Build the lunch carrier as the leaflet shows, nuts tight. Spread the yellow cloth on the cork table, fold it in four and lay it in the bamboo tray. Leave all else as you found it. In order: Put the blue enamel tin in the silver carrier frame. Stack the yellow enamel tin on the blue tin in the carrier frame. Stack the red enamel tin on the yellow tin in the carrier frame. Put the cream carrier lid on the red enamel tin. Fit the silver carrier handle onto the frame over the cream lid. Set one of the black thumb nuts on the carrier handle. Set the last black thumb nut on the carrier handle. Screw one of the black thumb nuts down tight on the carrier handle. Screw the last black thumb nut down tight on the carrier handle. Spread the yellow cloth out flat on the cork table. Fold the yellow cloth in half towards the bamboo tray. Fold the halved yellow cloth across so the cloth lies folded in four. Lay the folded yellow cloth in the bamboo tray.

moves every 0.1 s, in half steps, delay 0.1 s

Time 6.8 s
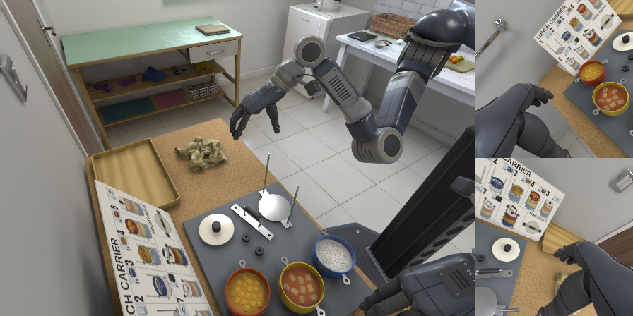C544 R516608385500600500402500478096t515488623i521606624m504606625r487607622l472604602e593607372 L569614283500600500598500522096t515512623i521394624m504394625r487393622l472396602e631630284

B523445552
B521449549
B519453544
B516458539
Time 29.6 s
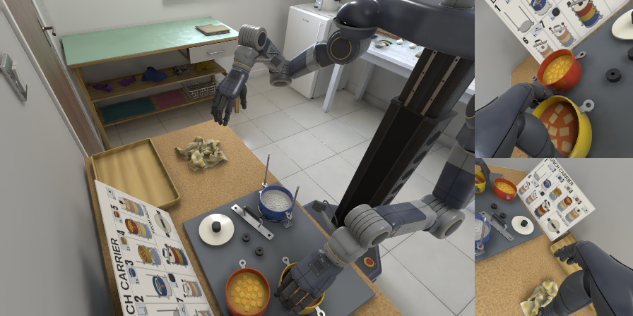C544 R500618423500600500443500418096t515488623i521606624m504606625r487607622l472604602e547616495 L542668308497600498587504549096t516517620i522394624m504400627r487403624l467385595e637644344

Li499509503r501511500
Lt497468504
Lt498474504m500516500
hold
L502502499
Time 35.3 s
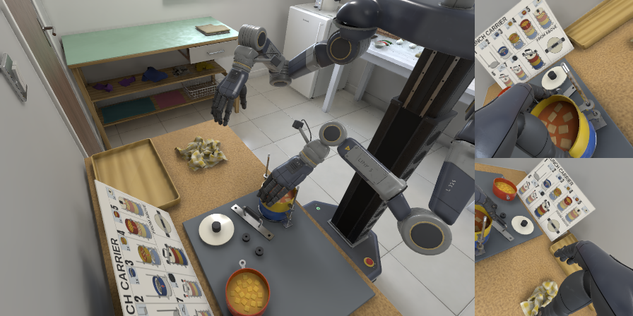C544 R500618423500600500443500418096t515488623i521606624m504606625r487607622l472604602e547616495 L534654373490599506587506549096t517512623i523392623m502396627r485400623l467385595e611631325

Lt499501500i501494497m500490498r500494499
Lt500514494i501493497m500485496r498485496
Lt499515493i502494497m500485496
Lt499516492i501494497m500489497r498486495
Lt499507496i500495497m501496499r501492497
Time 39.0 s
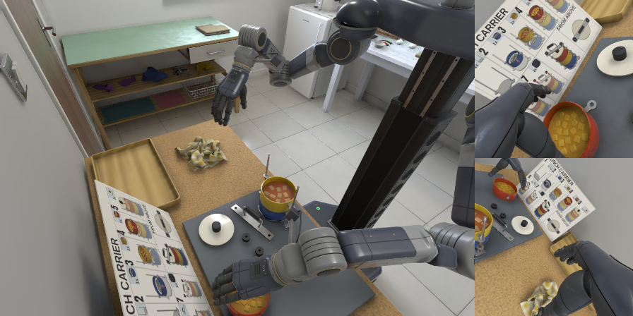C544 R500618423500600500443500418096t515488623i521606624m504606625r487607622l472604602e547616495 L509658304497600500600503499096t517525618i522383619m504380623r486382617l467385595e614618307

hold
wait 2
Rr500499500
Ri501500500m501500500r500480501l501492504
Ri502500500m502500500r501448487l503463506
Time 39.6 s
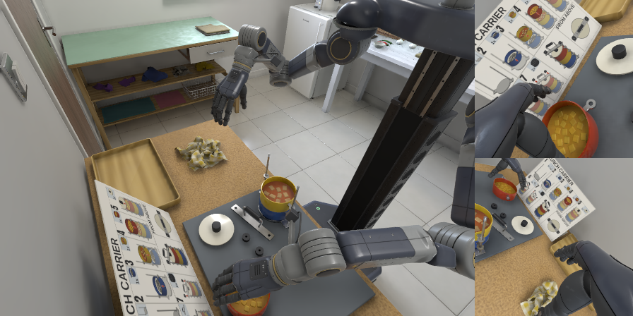C544 R500618423500600500443500418096t515488623i521606624m504606625r487606622l472604602e547616495 L509659304496600500600504499096t517525618i522383619m504380623r486382617l467385595e614619308

Rr502437457l507439486
Ri502500500r502456447l507445457
Rr502484459l505472452
Rr501498486l501496471
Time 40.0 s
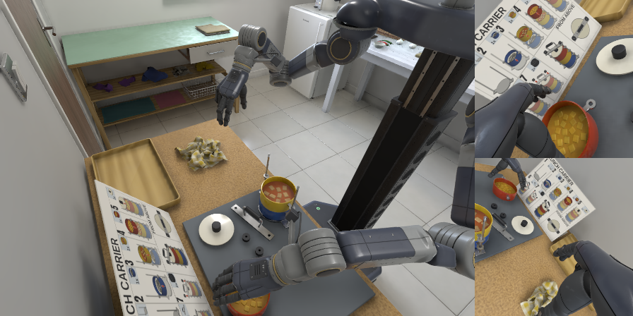C544 R500618423500600500443500418096t515488623i523605624m506606625r489540577l480539579e547616495 L509659304496600500600504499096t517525618i522383619m504380623r486382617l467385595e614619308

Rr500500498l500501491
Rt500504501i500493501m500496500r500501497l500500497 L503500501
Rt500512501i500485501m500488500 L503512501
Rt500511501i500486501m500488500l500500499 L503526501
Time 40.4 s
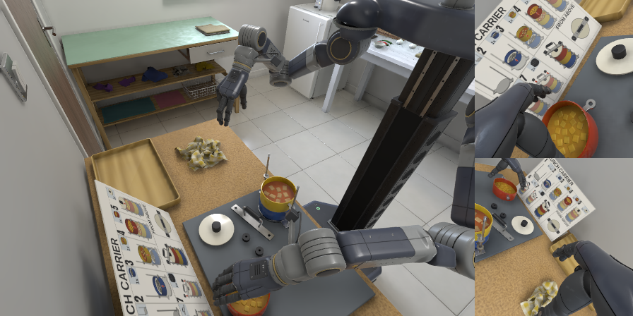C544 R500618423500600500443500418096t515490624i524601625m506604625r490540568l479539560e547616495 L509659304496600500600504499096t517525618i522383619m504380623r486382617l467385595e615619308

Rt500513500i500490500m500488500r500500499 L502530499
Rt500505500m500495500 L502528499
Rt500505500m500495500 L503526501
Rt500504500i500499500m500498500 L501520502
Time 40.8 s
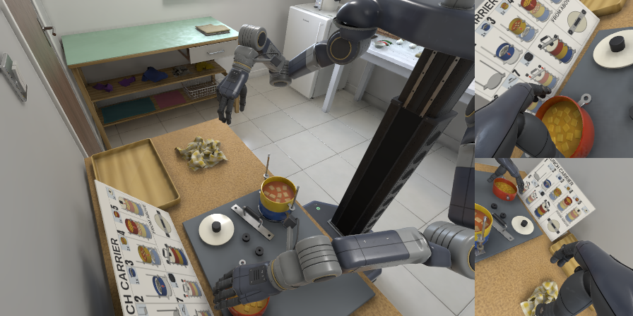C544 R500618423500600500443500418072t515503624i524588626m506591625r490540566l479539560e547616495 L509666304496600500600504499096t517525618i522383619m504380623r486382617l467385595e615620309

Rt500509500i500497500m500496500r500500498l500500498 L502510499
Rt500503500i500499500m500499500r500499500l500501500 L502502499
Rt500499500i500501500l500500501
Rr500500501l500500501
Lt502495503i499507504m500508502r501507503
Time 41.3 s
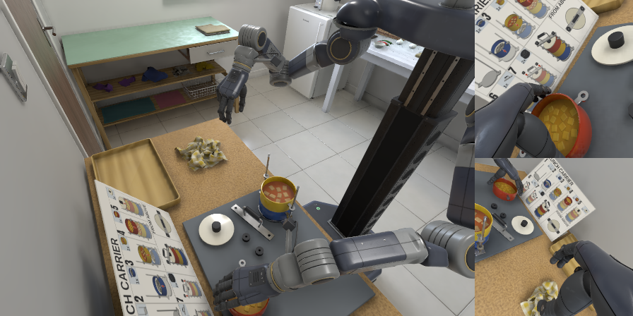C544 R500618423500600500443500418064t515508624i524587626m506588625r490540566l479539559e547616495 L509668304496600500600504499096t517525618i522383619m504380623r486382617l467385595e615621310

Lt501484506i499510504m500515504r501514505
Rt500499500 Lt499480506i499514506m500515504r500515505
Lt495474506i500515505m500515503r500515504
Lt493475504m500515502r500513502
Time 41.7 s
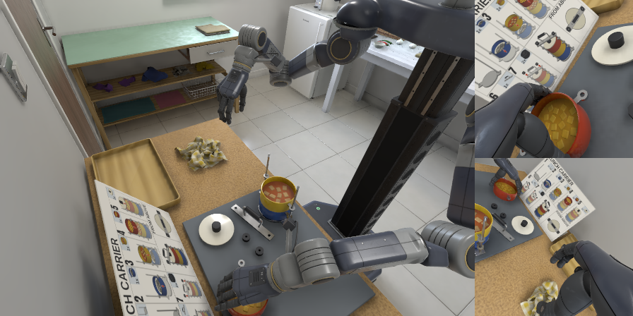C544 R500618423500600500443500418067t515506624i524588626m506589625r490540566l478539560e547616495 L509668304496600500600504499096t517515621i522389622m504394627r486396622l467385595e615621310

Lt492479502m500515501r501511501
Lt494482502i500513504m499515501r501513501
Lt498478503m499515501r502515501
Lt501476504
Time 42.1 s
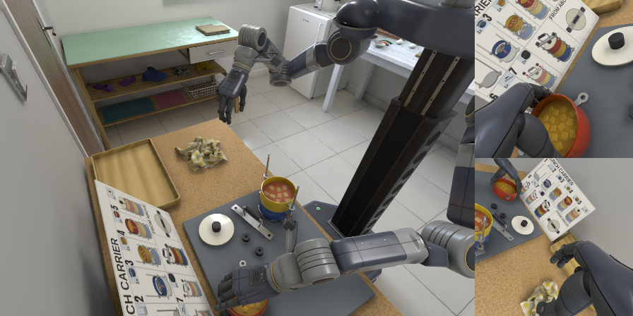C544 R500618423500600500443500418068t515506624i524588626m506589625r490540566l478539560e547616495 L509668304496600500600504499096t511513621i522392623m504396627r486401623l467385595e615621310

hold
hold
L503480501
L503458501
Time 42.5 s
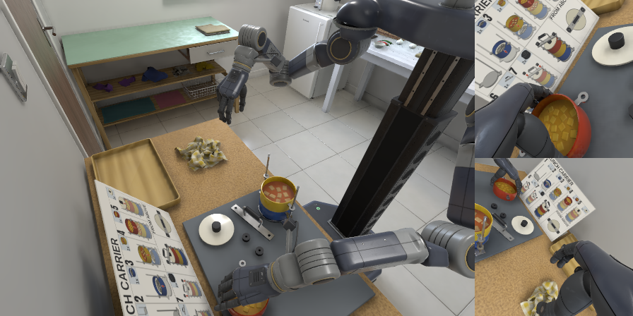C544 R500618423500600500443500418068t515506624i524588626m506589625r490540566l478539560e547616495 L509668304496600500600504499096t514514621i522392623m503397627r486402623l467385595e615621310

L501434504e496478480
L506422513
L513416532500496500500
L518414547502490499500
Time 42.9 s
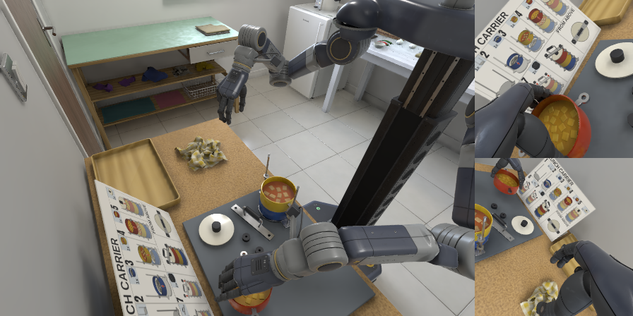C544 R500618423500600500443500418068t515506624i524588626m506589625r490540566l478539560e547616495 L510656305496600500600504499096t515514621i523393624m503397628r486403623l467385595e615618307

L524416559503490501500
L527418569501490502500
L529422573500488500500e485486494
L527422573500488500500e477478493
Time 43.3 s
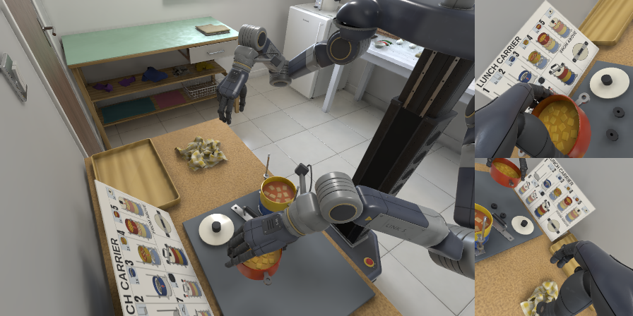C544 R500618423500600500443500418068t515506624i524588626m506589625r490540566l478539560e547616495 L514639317496600500600504507096t515513622i523393624m503397628r486402623l467385595e615617306

L529424575502490499500e470478498
L531426578503490501500e463478502
L533438584503488501500e459480510
L535452592500488500500t496480503e453482518
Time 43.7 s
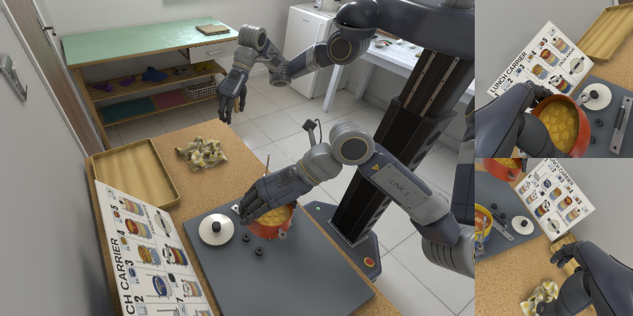C544 R500618423500600500443500418068t515506624i524588626m506589625r490540566l478539560e547616495 L521621336494600501598505517096t516513622i523393624m502396628r485402623l467385595e609613306

L537470597500488500500t496481503m501516501e451486525
L538486601502488499500r503515501e451492531
L538496601502490499500e450496540
L539504597500490500500e452500546
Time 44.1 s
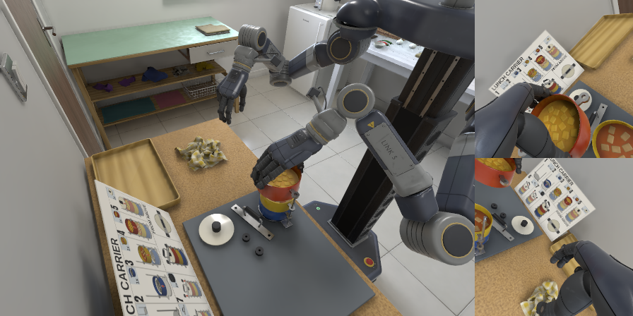C544 R500618423500600500443500418068t515506624i524588626m506589625r490540566l478539560e547615495 L529616357494600501597505526096t517514622i524393623m502396628r485401623l467385595e599610311

L532522576501492502500e471512539
L522540552502496499500e494522527
L512544523502498499500e511524513
L506536504e518520502
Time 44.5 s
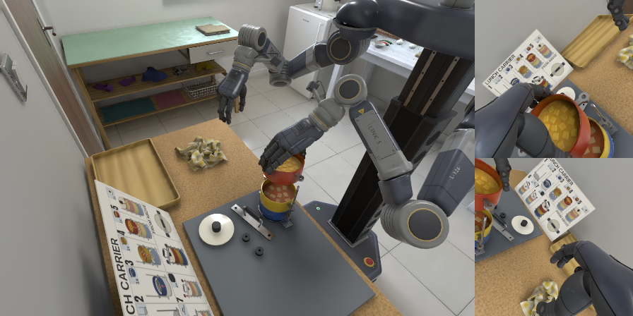C544 R500618423500600500443500418068t515506624i524588626m506589625r490540566l478539560e547616495 L534622372494600501595505530096t517514622i524393623m502396628r485401623l467385595e593613319

L503520497
L502504499
hold
hold
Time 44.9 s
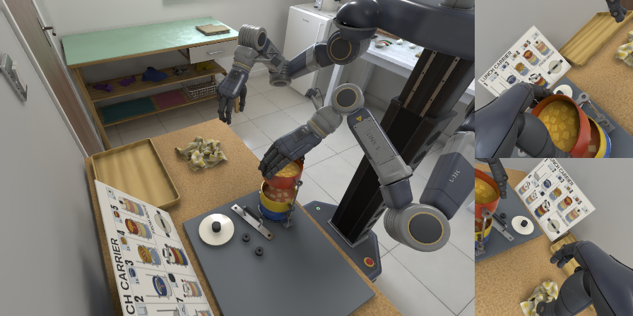C544 R500618423500600500443500418068t515506624i524588626m506589625r490540566l478539560e547616495 L534626372494600502595505531096t517514622i524393623m502396628r485401623l467385595e595616319

L504498499
L504502499503500501500
L506506498507502502500
L506508500507502502500
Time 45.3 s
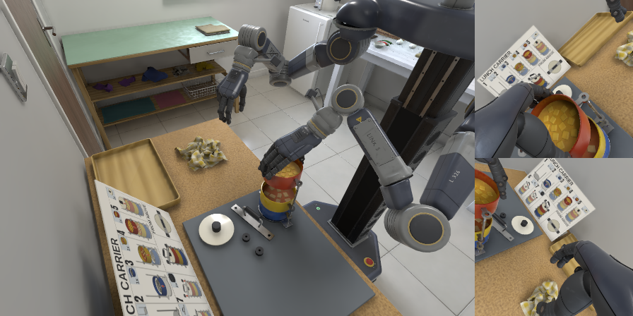C544 R500618423500600500443500418068t515506624i524588626m506589625r490540566l478539560e547616495 L534627372493600503595505531096t517514622i524393623m502396628r485401623l467385595e596616319

L506508500504502501500
L504508501
L504508499
L502504499
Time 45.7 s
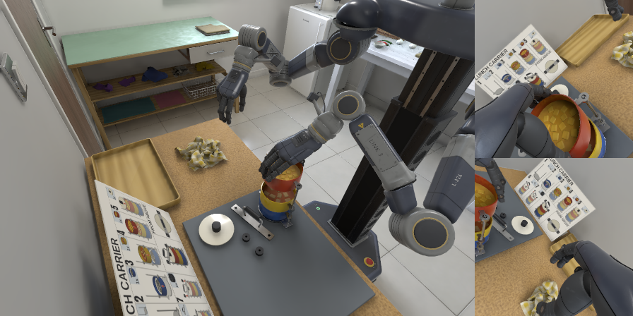C544 R500618423500600500443500418068t515506624i524588626m506589625r490540566l478539560e547616495 L535629373493600506595505529096t517514622i524393623m502396628r485401623l467385595e599619319

L502500499
hold
hold
L504514499
L504530499
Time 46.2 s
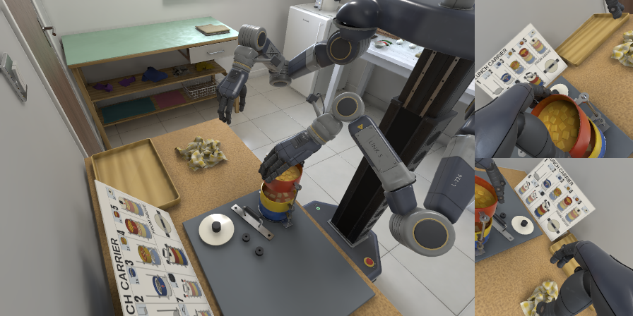C544 R500618423500600500443500418068t515506624i524588626m506589625r490540566l478539560e547616495 L535630373493600506595505530096t517514622i524393623m502396628r485401623l467385595e600619319

L504536499
L502534499501500502500e523514499
L502528499e518510498
L504520499e515508499
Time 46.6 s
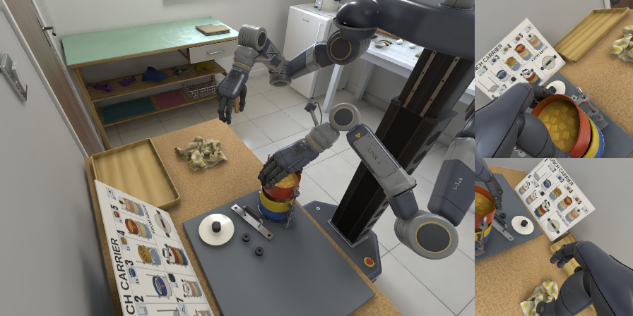C544 R500618423500600500443500418068t515506624i524588626m506589625r490540566l478539560e547616495 L535638372493600506595505529096t517514622i524393623m502396628r485401623l467385595e605623319

L504514499e511506501
L502512499e508506499
L502506499e504504499
hold
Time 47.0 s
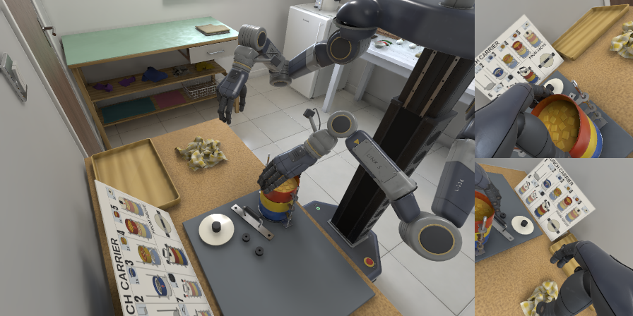C544 R500618423500600500443500418068t515506624i524588626m506589625r490540566l478539560e547616495 L535642372493600506595505529096t517514622i524393623m502396628r485401623l467385595e607625319

hold
Lt499499501i501493497m500491499r500494500
Lt500512495i502493497m500485496r498485496
Lt500515493m500485496r498485496
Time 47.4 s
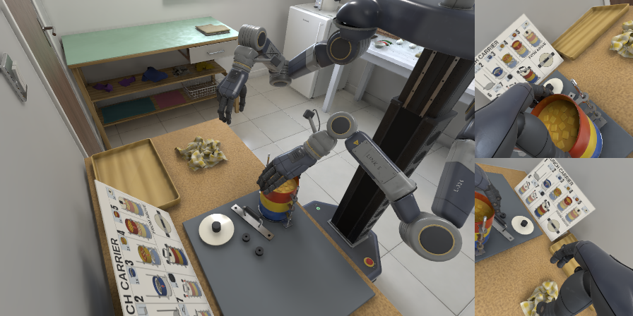C544 R500618423500600500443500418068t515506624i524588626m506589625r490540566l478539560e547616495 L535642372493600506595505529096t516515622i524390622m502392628r485398623l467385595e608625319

L504500499t500516491i501494496m500486495r498486495
Lt500508495i499495497m501495498r501491496
Lt500501500i498497499m501500500r502496498
L503500501t501497502i497501501m501503500
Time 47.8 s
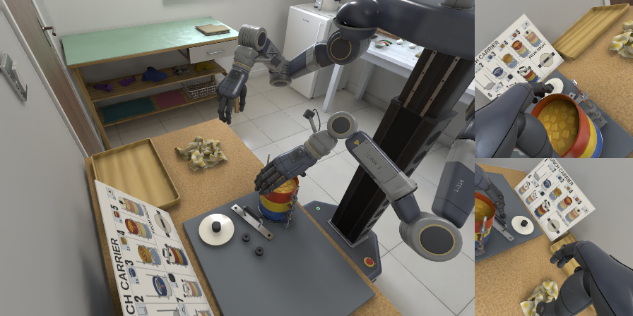C544 R500618423500600500443500418068t515506624i524588626m506589625r490540566l478539560e547616495 L535642372493600506595505529096t517530614i525382618m503377623r484382618l467385595e608625319

Lt501497502i498501501m501502500
Lr501501500
Lt500499501
Lr501500500
hold
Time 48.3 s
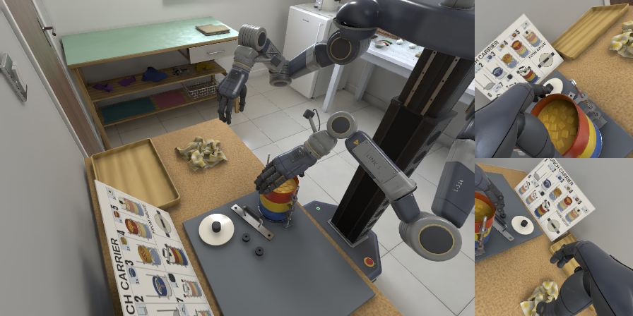C544 R500618423500600500443500418068t515506624i524588626m506589625r490540566l478539560e547616495 L535642373493600506595505529096t518526617i523383619m504380623r486382617l467385595e607625319

R503500495 L502494499
R499510473500494500500 L502472499
R493522449500488500500 L503446497
R489532430501486502500 L508428491e465468491
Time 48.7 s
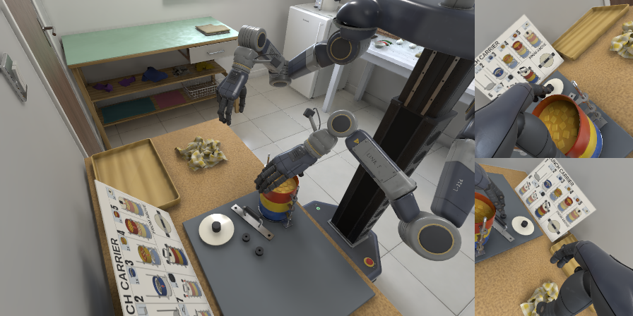C544 R500619422500600500444500417068t515506624i524588626m506589625r490540566l478539560e546616493 L535641372493600506595505530096t518524618i523383619m504380623r486382617l467385595e606624319

R488536420501484502500 L514424480e471464484
R489540411500482500500 L530440456499504498500e503478472
R490542406500482500500 L545460432497508497500e541494459
R488542403499480503500 L554480416497510497500e571508455
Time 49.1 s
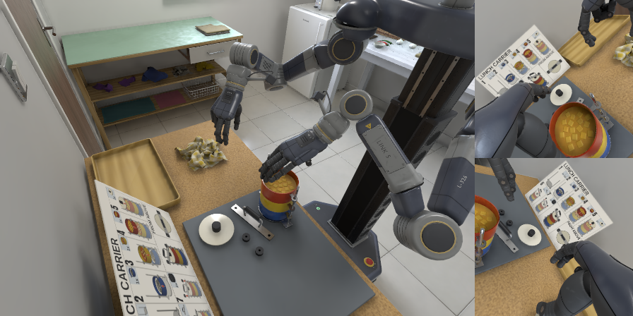C544 R496627404501600500455501411068t515506624i524588626m506589625r490540566l478539560e539616485 L538626368493600506596505528096t518524618i523383619m504380623r486382617l467385595e602618315

R486542403499480503500 L559494411497510497500e590516461
R486544403500480500500 L557500413497510497500e597518469
R484542404498480501500 L555500414497510497500
R484542404499480503500 L555500414496510495500
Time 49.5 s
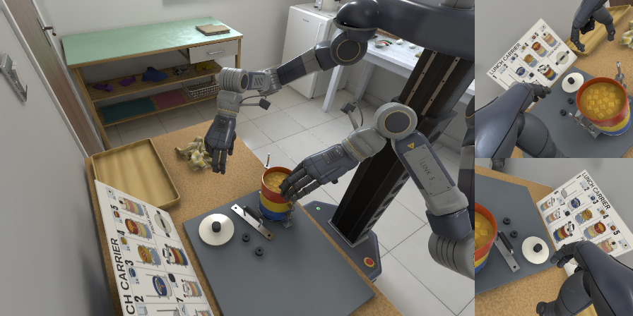C544 R493637383501600501469501405068t515506624i524588626m506589625r490540566l478539560e531615472 L550623349495600504598504521096t518525618i523383619m504380623r486382617l467385595e620621307

R485544406499482503500 L555498414496510495500
R485544406498480501500 L556500416497508497500
R485546410498480501500 L553500421497508497500e578506505
R488552428499486503500 L545500432497508497500e563498504
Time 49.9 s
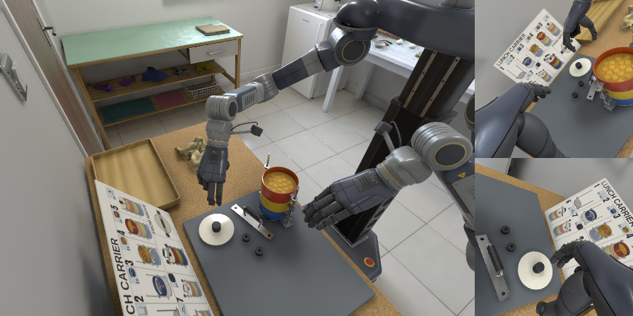C544 R490647362501600501484501401068t515506624i524588626m506589625r490540566l478539560e526612455 L562623330498600502599501514096t518525618i523383619m504380623r486382617l467385595e641624307

R491558448499490503500 L535500446497506497500
R495554474 L520500472
R498544494 L506500494
R499524503
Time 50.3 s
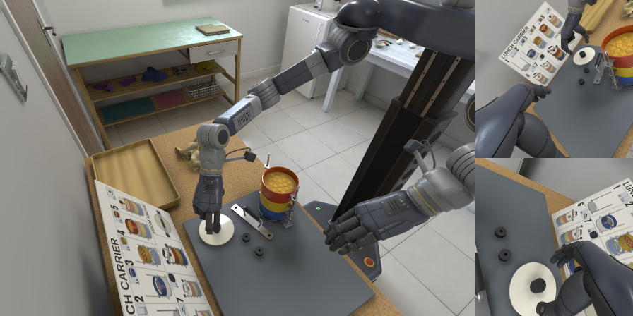C544 R488659350500600501493501400068t515506624i524588626m506589625r490540566l478539560e526611442 L569623318500600501600500510096t518525618i523383619m504380623r486382617l467385595e651624308

R501506504
hold
hold
L503498501
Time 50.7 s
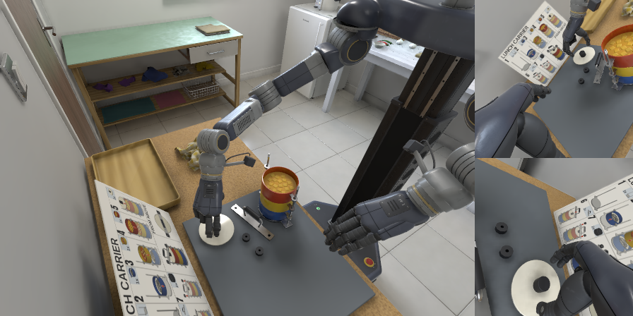C544 R488663350500600501492500400068t515506624i524588626m506589625r490540566l478539560e527613442 L569624318500600500600500510096t518525618i523383619m504380623r486382617l467385595e651624308

hold
R501504502t500505500i500496500m501495500
R501514502e499500498
R503520501t500505500i500496500m500495500e501502497
R501522502t500505500i500496500m500495500e503504497
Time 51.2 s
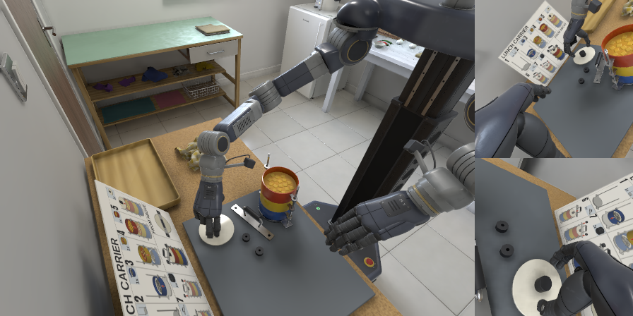C544 R488665350500600501492500400060t515509624i524585626m507584625r490540566l478539560e527613442 L569624318500600500600500510096t518525618i523383619m504380623r486382617l467385595e651624308

R503522501t500504500i500496500m500495500
R501520502t500504500i500495500m500495500
R501516502t500504500i500495500m500495500
R503514501t500504500i500495500m500495500
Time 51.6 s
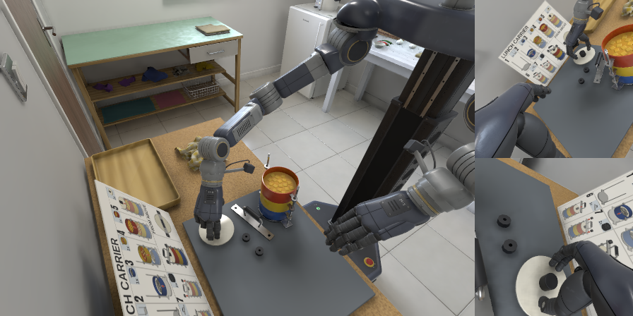C544 R488669350500600501492501400051t515514624i524581626m506579625r490540566l478539560e528614442 L569623318500600500600500510096t518525618i523383619m504380623r486382617l467385595e651625308

R503510501t500504500i500495500m500495500
Rt500504500i500495500m500495500
Rt500504500i500494500m500495500
Rt500504500m500495500
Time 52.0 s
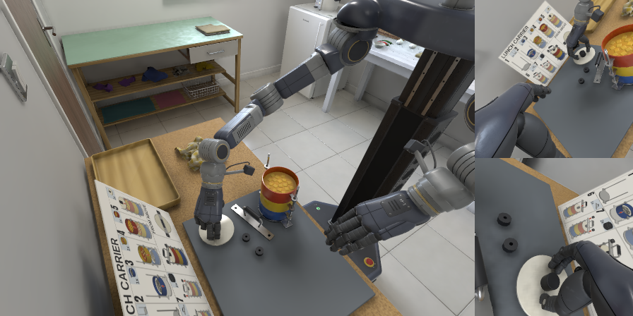C544 R488671349499600500492500400040t515518624i524575626m506573625r490540566l478539560e528615441 L569623318500600500600500510096t518525618i523383619m504380623r486382617l467385595e651624308

Rt500504500i500494500m500495500
Rt500504500i500494500m500495500
Rt500505500i500494500m500495500
Rt500505500i500493500m500495500
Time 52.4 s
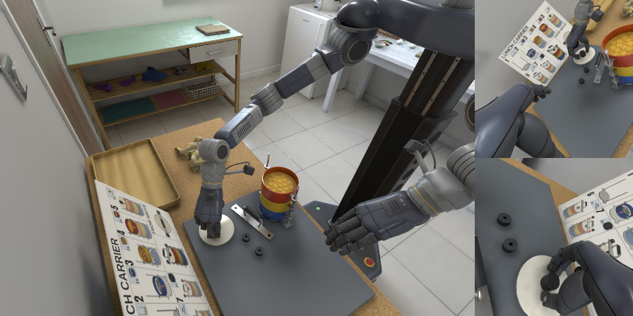C544 R488671349499600500492500400031t515523624i524570626m506566625r490540566l478539560e528615441 L569623318500600500600500510096t518525618i523383619m504380623r486382617l467385595e651625308

Rt500505500i500493500m500495500
Rt499500500i500492499m500495500
Ri499492499m500495500
Ri499493499m500500499
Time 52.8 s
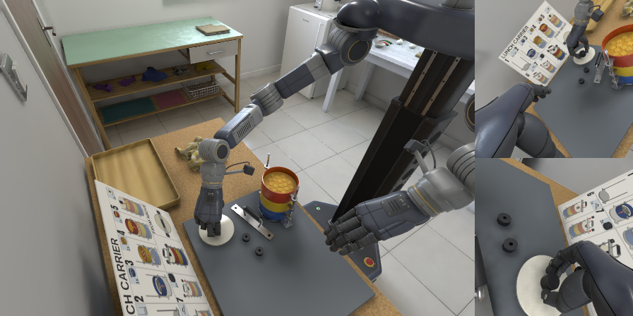C544 R488671349499600500492500400023t515525625i524564626m506562626r490540566l478539560e528615441 L569623318500600500600500510096t518525618i523383619m504380623r486382617l467385595e651625308

Rt500507499i499498500m500498499
Rt501517496i499496498m500495497r500500497l501500498
Rt502524493i499492497m499491496
Rt502524493i498490496m499490496r500500497l501500497
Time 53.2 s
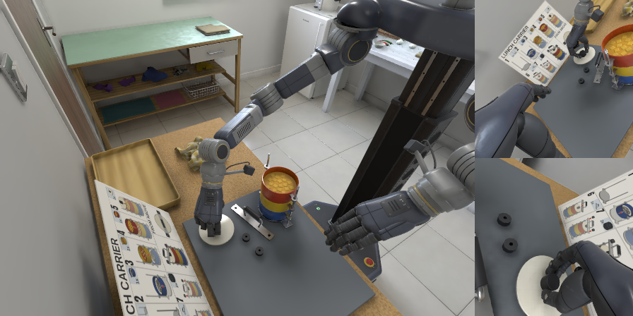C544 R488671349499600500492500400020t515526624i524562626m507561625r490540565l479539559e528615441 L569623318500600500600500510096t518525618i523383619m504380623r486382617l467385595e651625308

Ri498489496m499489496r500500497
Rr500500497l501500497
Rm500490496r500500497
Rr500500497l500500498
Rr500500497l500500498
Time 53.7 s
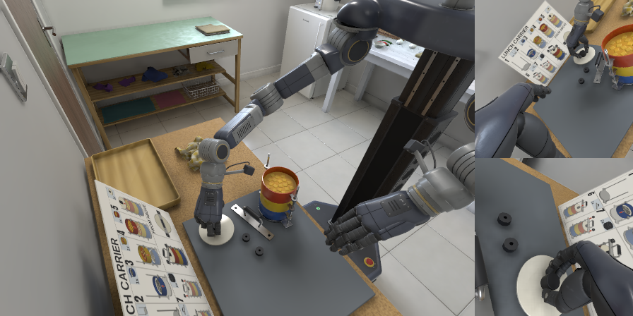C544 R488671349499600500492500400019t515527624i524561625m506560625r490540561l480539555e528615441 L569623318500600500600500510096t518525618i523383619m504380623r486382617l467385595e651624308

hold
Rr500501498l500501498
R501494504
R501474504
R505448503r499501499l500501499
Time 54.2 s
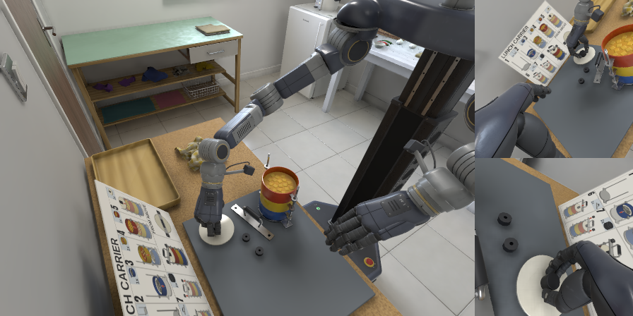C544 R488671350499600500492500400019t515526624i524561625m506560625r491540558l479540552e528615441 L569623318500600500600500510096t518525618i523383619m504380623r486382617l467385595e651625308

R508432506498502501500
R515420508500506500500e486480520
R525412511500512500500r500502499l500501499e483478525
R530406513500514500500e486478526
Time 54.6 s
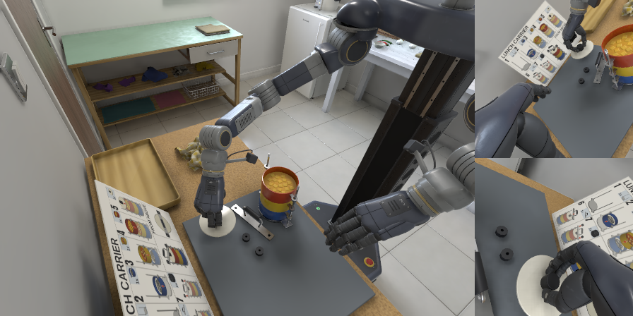C544 R489660350499600500491500400019t515526624i524561625m506560625r490541557l478541551e526612445 L569623318500600500600500510096t518525618i523383619m504380623r486382617l467385595e651624308

R533402516500516500500e486478522
R538400519500518500500e485474518
R542402519500518500500e484472514
R552412523502518499500
